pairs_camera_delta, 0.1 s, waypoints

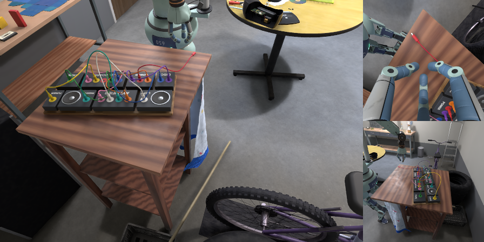R 5 -354 920, 14 56 82, -19 82 -53, 21, tips 0 -19 146, 16 9 147, -16 9 147. Base. Camera 1478, -5 -63 -77

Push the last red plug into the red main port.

position x=+33 y=+14 z=+64 rotation rx=+9.7 ry=+8.8 rz=+10.6 grip=+1 thumb thumb_x=+0 thumb_y=+0 thumb_z=+0 index index_x=+1 index_y=+0 index_z=+0 middle middle_x=+0 middle_y=+0 middle_z=+0 | base forward=+0 left=+0 turn_left=+0.0
